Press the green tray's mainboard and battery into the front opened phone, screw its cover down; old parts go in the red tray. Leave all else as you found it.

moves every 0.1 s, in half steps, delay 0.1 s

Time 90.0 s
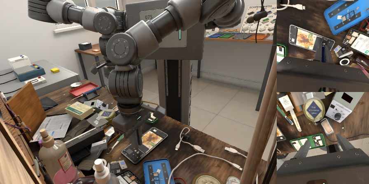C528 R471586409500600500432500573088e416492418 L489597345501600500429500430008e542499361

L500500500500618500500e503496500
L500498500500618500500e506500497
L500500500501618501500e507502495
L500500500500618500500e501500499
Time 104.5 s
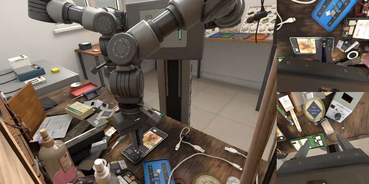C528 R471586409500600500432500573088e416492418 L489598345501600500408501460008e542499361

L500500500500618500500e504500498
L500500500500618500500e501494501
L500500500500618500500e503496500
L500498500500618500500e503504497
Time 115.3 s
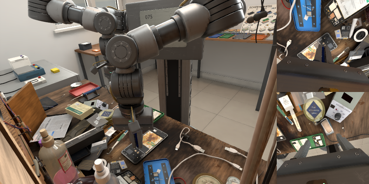C528 R471586409500600500432500573088e416492418 L489598345500600499401500512008e545509357

hold
hold
L500504500500454500500e499496501
L500504500500408500500e500500500
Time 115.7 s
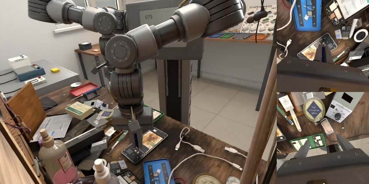C528 R471586409500600500432500573088e416492418 L489598345500600500401500511008e545509357

L501504499500384500500e501506499
L503504500500382500500e500500500
L503504500500382500500e500500500
L503504500501380499500e500502500
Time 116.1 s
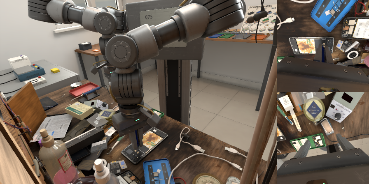C528 R471586409500600500432500573088e416492418 L489598345500600500418500443008e545508357

L501504499501382499500e494502503
L500504500501382499500e500504500
L501504501500382500500e501506499
L503504500500382500500e501502499
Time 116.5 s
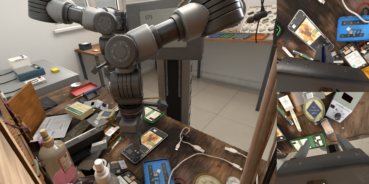C528 R471586409500600500432500573088e416492418 L489598345500600500489500401008e545508358

L503504500500380500500e500498500
L501504501501388499500e500502500
L501504501501426499500
hold
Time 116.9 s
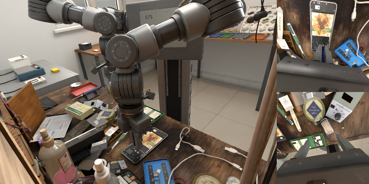C528 R471586409500600500432500573088e416492418 L489598345500600500566500424008e545508357

hold
L501504501500500500500
hold
hold
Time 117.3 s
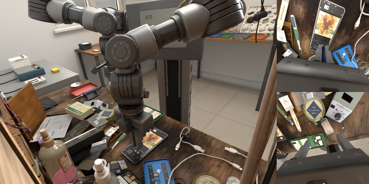C528 R471586409500600500432500573088e416492418 L489598345500600500575500434008e545509357

L501500501
L501496501500508500500
L500496500500548500500
L499496499500590500500e493474507
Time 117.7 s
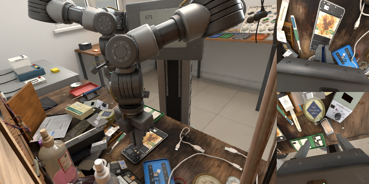C528 R471586409500600500432500573088e416492418 L489598345500600500572500430008e545508357

L500498500500614500500
L500498500500618500500
L500500500500620500500e489472512
L500500500500618500500
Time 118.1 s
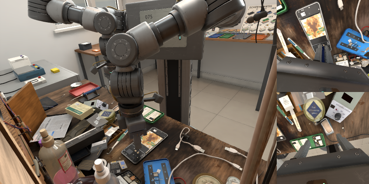C528 R471586409500600500432500573088e416492418 L489598345500600500500500400008e543502359

L500498500500616500500
L501500501500620500500e493486507
L500500500500620500500e499498501
L500500500500618500500e501502499
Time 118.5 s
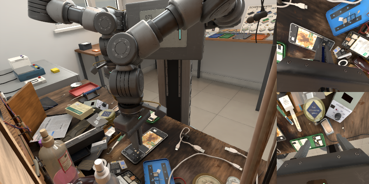C528 R471586409500600500432500573088e416492418 L489598345501600500425500434008e542499361

L500500500500616500500e501502499
L501500501500618500500e503504497
L501500501500618500500
L500498500500620500500e503496500
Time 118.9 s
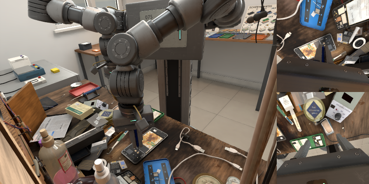C528 R471586409500600500432500573088e416492418 L489598345501600500400501501008e543499361

L500500500500620500500e500500500
L500500500500620500500e503504497
L500500500500620500500e504498498
L500500500500618500500e503496500
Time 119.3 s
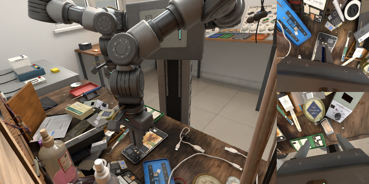C528 R471586409500600500432500573088e416492418 L489598345500600499443501582008e543499361

L500500500500618500500e503496500
L500500500500618500500e501502499
L500498500500618500500e501502499
L500500500500618500500e500500500
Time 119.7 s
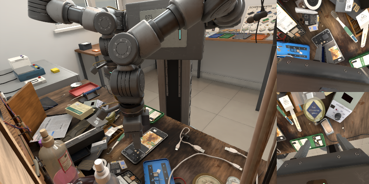C528 R471586409500600500432500573088e416492418 L489598345500600499513501599008e543498361

L500500500500618500500e500500500
L500500500500610500500
L500502500500570500500
L500504500500528500500
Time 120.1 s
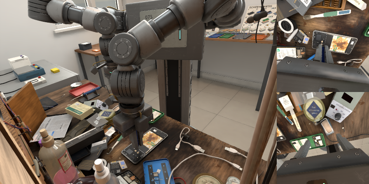C528 R471586409500600500432500573088e416492418 L489598345499600500582501558008e543498361

hold
hold
hold
hold
